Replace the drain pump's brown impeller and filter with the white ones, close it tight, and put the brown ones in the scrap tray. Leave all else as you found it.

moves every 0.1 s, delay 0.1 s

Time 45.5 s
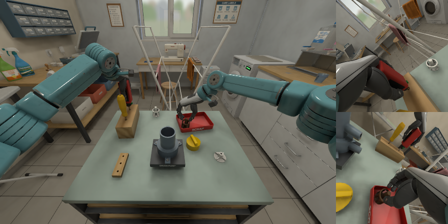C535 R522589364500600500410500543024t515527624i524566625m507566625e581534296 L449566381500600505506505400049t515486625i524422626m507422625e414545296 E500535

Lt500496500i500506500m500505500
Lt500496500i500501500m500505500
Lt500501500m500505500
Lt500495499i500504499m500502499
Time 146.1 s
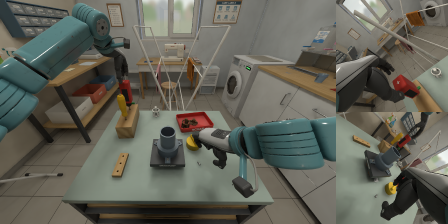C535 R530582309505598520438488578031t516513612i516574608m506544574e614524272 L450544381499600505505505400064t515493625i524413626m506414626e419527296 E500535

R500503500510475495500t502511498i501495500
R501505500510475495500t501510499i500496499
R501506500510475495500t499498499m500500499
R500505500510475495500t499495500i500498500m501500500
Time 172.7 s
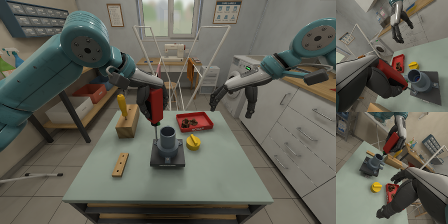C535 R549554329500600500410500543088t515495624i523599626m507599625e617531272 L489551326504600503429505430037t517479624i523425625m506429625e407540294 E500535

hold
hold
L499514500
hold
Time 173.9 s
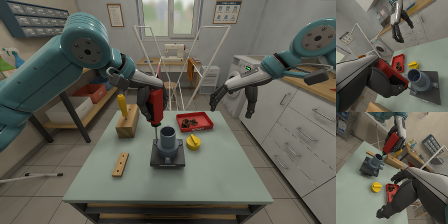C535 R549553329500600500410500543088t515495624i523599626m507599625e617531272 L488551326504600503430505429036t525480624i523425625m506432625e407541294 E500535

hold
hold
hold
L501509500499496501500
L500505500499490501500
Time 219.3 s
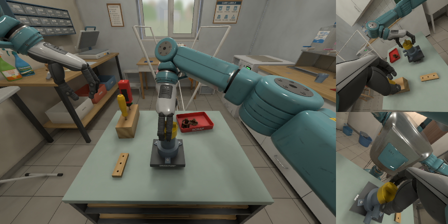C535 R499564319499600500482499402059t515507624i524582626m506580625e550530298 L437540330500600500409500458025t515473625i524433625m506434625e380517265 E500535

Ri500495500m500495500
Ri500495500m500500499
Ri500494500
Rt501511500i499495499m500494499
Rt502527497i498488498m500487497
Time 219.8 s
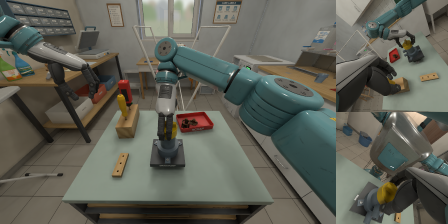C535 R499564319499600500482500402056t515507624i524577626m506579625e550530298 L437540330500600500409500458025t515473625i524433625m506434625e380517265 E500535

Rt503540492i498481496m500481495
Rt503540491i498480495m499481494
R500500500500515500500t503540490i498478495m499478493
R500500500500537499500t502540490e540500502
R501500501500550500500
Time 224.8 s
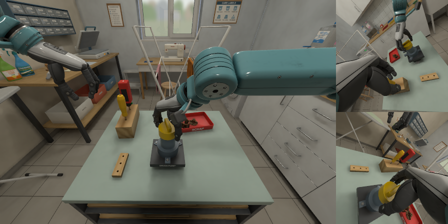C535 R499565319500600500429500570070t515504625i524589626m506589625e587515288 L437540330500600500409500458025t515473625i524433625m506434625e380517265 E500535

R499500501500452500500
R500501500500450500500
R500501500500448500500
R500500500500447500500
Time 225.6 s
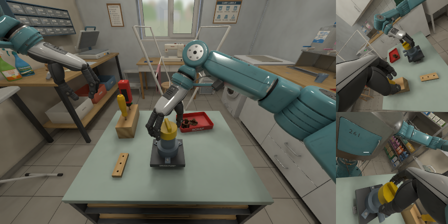C535 R499565319499600499425499433070t515504625i524589626m506589625e573536298 L437540330500600500409500458025t515473625i524433625m506434625e380517265 E500535

R500500499501447499500e443481499
R500499499501460499500e459479495
R500499500501481499500
hold
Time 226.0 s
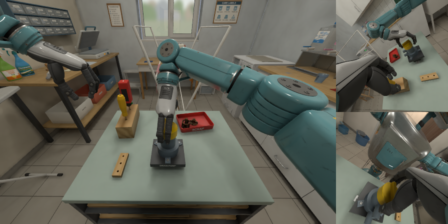C535 R499565319499600499481499402070t515504625i524589626m506589625e552530298 L437539330500600500409500458025t515473625i524433625m506434625e380517265 E500535

Ri500501500
Rt500504500i500496500m500495500
hold
Rt500504500m500495500
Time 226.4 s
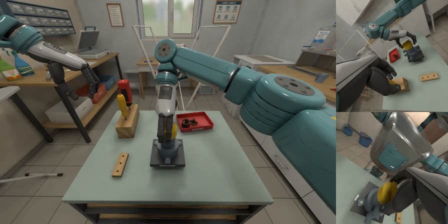C535 R499565319500600499482499402066t515506625i524587626m506587625e550529298 L437539330500600500409500458025t515473625i524433625m506434625e380517265 E500535

Rt500504500i500496500m500495500
Rt500499500i500496500m500495500
Ri500496500m500495500
Ri500495500m500495500
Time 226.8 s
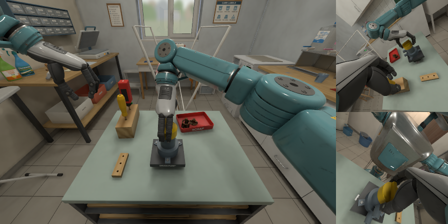C535 R499565319500600499482499402059t515507625i524583626m506581626e550529298 L437539330500600500409500458025t515473625i524433625m506434625e380517265 E500535

Rm500495500
Ri500495500m500499500
Ri500495500
Ri500499500m500499500
Rt501516499i499492499m500491498
Rt502531496i499485497m500484496
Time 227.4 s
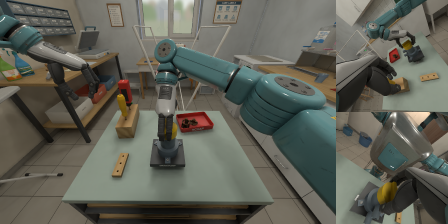C535 R499565319500600499482499402056t515506625i524578626m506578626e550529298 L437539330500600500409500458025t515473625i524433625m506434625e380517265 E500535

Rt503540491i498480495m500480493
R500500501501514500500
R500500501501535500500t502540490i498478495m499478493e539500502
R501500501500549500500
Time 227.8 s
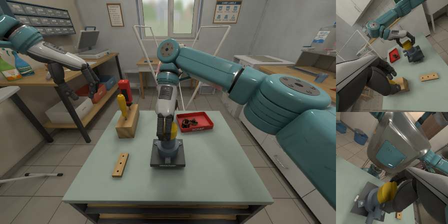C535 R499565319500600500468500405051t516510625i524576625m507577625e553530298 L437539330500600500409500458025t515473625i524433625m506434625e380517265 E500535

R501500501500553500500e558497495
R501500501500554500500
R501500501500555501500e551487486
R501500501500554501500
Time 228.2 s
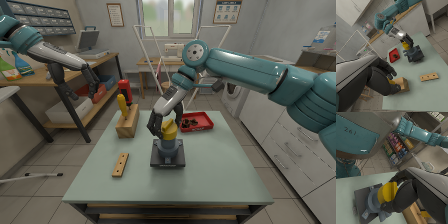C535 R499565319501600500411501454051t514510624i525576625m506577625e575528296 L437539330500600500409500458025t515473625i524433625m506434625e380517265 E500535

R502500501500554500500
R502500501500552500500t505540490m499477492e521461478
R502500500500548501500e507452477
R503500500500546500500
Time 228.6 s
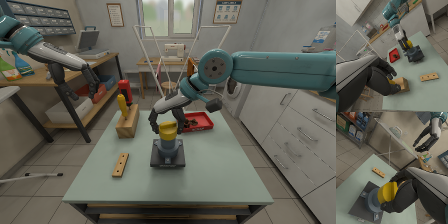C535 R499565319500600500404500529051t514511624i525576626m506577626e589517289 L437540330500600500409500458025t515473625i524433625m506434625e380517265 E500535

R503500499499545500500
R503501499500545500500e475459482
R503501499500548500500
R503501498500552499500t505539490i497477494
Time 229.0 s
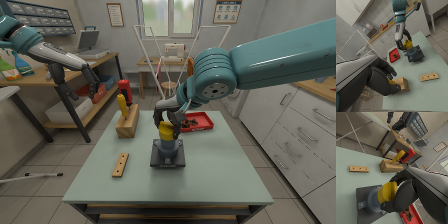C535 R499565320499600500442500581051t515511624i525577626m506578626e583499280 L437540330500600500409500458025t515473625i524433625m506434625e380517265 E500535

R502501498500554499500e456484498
R502501498500554499500e459502510
R502501497500554500500
R501501497499554500500
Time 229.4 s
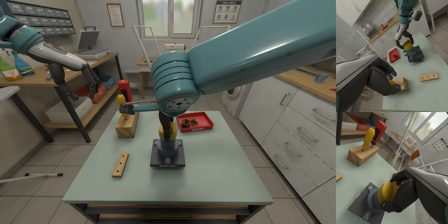C535 R499566320499600500516500599051t517511625i525577626m506577626e566493280 L437540330500600500409500458025t515473625i524433625m506434625e380517265 E500535

R500500497500554499500e455511506
R500500497500554499500e464528517
R500500497499554500500e472543525
R500500497499553500500e474544522
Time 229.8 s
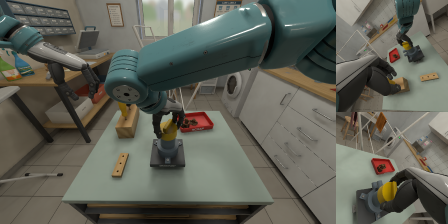C535 R500565320499600501581500559051t515510624i525576626m506577625e549498284 L437540330500600500409500458025t515473625i524433625m506434625e380517265 E500535

R500500497499536499500
R500500495499516499500t514540491i495480495m498476492
Rt519539491m498475492
Rt521539491i494480495
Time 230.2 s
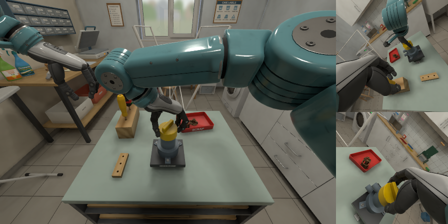C535 R500566320500600501597500523049t503512623i527574625m508578625e542510290 L437540330500600500409500458025t515473625i524433625m506434625e380517265 E500535

Rt522540491
Rt523540490
hold
Rt524540489i493479494
Rt520535493i494481495m498479493
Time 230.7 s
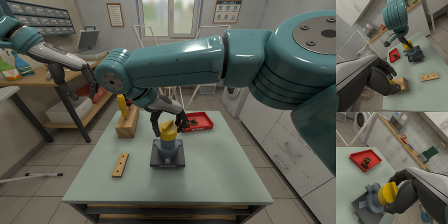C535 R500566320500600500597500524049t506511624i527574625m508578626e542510290 L437540330500600500409500458025t515473625i524433625m506434625e380517265 E500535

Rt509515500i497492499m499491498
Rt499500500i501500500m501500500
Rt499499500i500501500m500501500
Rt499499500i499501500m500502500
Rt500498500i499501500m500502500
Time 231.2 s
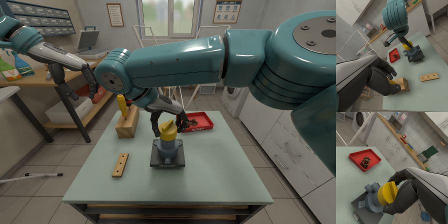C535 R500566320500600500598500522053t506509624i529577626m508579626e542510290 L437540330500600500409500458025t515473625i524433625m506434625e380517265 E500535

R499500498500502500500t500496500i499503500m500504500
Rt505494500i498510500m499508500
Rt507492500i498516499m499513499
Rt507494500i496513499m499509499
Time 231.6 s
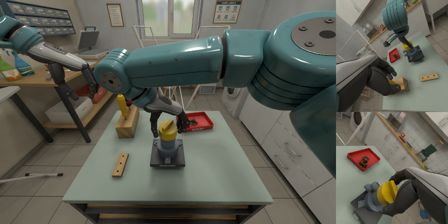C535 R499566319500600500598500520062t506506624i528582626m508584626e541510290 L437540330500600500409500458025t515473625i524433625m506434625e380517265 E500535

Rt505497501i497505500m499504500
hold
R500499500t502501500
R500491500i500499500
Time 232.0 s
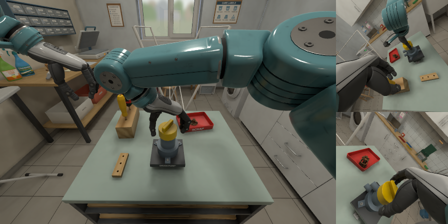C535 R499566319500600500598500520078t514500624i524593625m506593625e541510290 L437540330500600500409500458025t515473625i524433625m506434625e380517265 E500535

R500479500e500485491
R501471500e497477486
R501468500500499500500e497476484
R512475502500488500500
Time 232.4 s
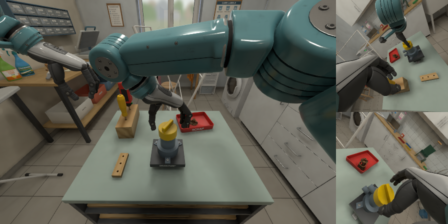C535 R500558319500600500598500520076t515501624i524592625m506592626e541505287 L437540330500600500409500458025t515473625i524433625m506434625e380517265 E500535

R525484505500475500500e539479494
R536491508500466500500e554475489
R539495508500462500500e560479487
R539497507500461500500e567491489
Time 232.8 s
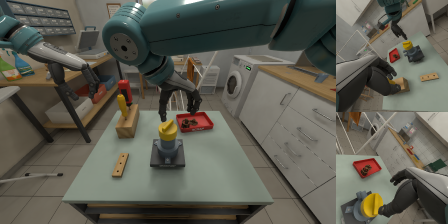C535 R509550321500600500587500549076t515501624i524592625m506592626e554495282 L437540330500600500409500458025t515473625i524433625m506434625e380517265 E500535

R539497507500461500500
R540497508500461500500
R540497508499461500500
R540496508499461500500
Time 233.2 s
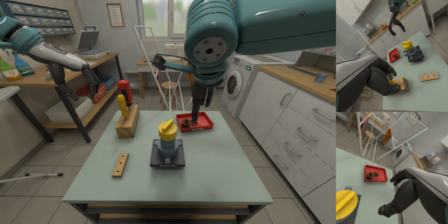C535 R526549324500600500546500589076t515501624i524592625m506592626e584495277 L437540330500600500409500458025t515473625i524433625m506434625e380517265 E500535

R540496508500461500500
R540497508500461500500
R539497507500462499500
R527498505501474499500
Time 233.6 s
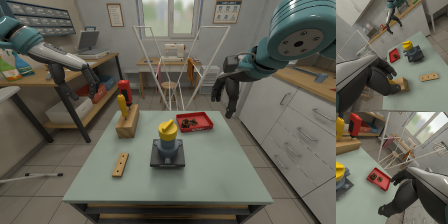C535 R542548327499600500489500599076t515501624i524592625m506592626e610509268 L437540330500600500409500458025t515473625i524433625m506434625e380517265 E500535

R511499503501489500500
hold
hold
hold
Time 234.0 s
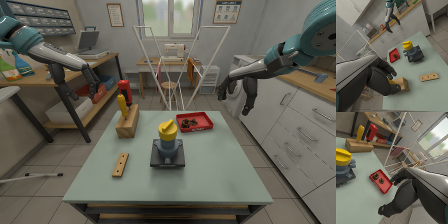C535 R550547329499600501466499594076t515501624i524592625m506592626e617515264 L437540330500600500409500458025t515473625i524433625m506434625e380517265 E500535

hold
hold
hold
hold
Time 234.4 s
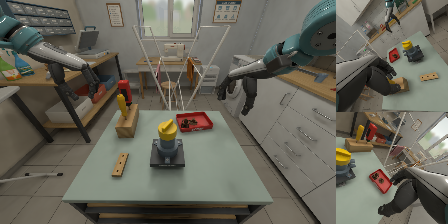C535 R549547329500600500466500594076t515501624i524592625m506592626e616515264 L437540330500600500409500458025t515473625i524433625m506434625e380517265 E500535

hold
hold
hold
hold
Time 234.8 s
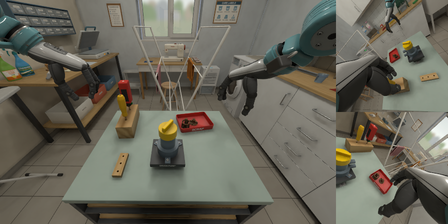C535 R549547329500600500466500594076t515501624i524592625m506592626e616515264 L437540330500600500409500458025t515473625i524433625m506434625e380517265 E500535

hold
hold
hold
hold
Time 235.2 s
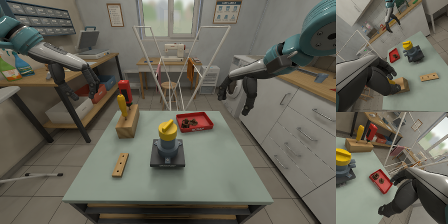C535 R549547329500600500466500594076t515501624i524592625m506592626e616515264 L437540330500600500409500458025t515473625i524433625m506434625e380517265 E500535

done
